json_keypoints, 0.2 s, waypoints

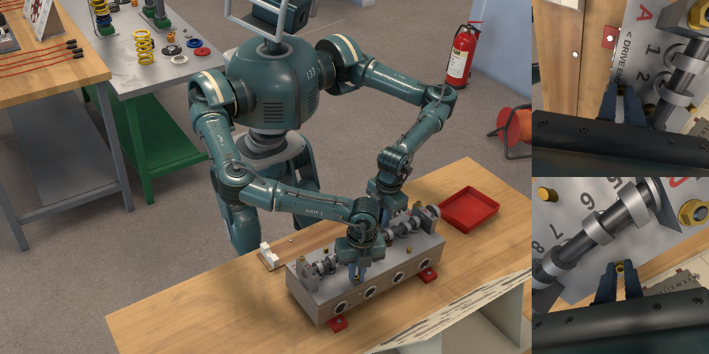R 574 -90 122, 0 0 -100, 37 93 0, 12. L 460 85 122, 0 0 -100, 100 3 0, 12. Base. Camera 1218 -696 1162, -67 37 -64, 50 87 -2
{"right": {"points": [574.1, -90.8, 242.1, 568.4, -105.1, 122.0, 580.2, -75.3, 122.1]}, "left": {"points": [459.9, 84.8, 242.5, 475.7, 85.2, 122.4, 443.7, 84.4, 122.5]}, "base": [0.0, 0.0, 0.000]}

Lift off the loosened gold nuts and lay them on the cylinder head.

{"right": {"points": [574.9, -91.2, 242.4, 566.0, -111.1, 122.3, 582.7, -69.3, 122.6]}, "left": {"points": [460.5, 85.2, 242.3, 482.4, 85.8, 122.2, 437.4, 84.4, 122.5]}, "base": [0.2, 0.3, 0.000]}
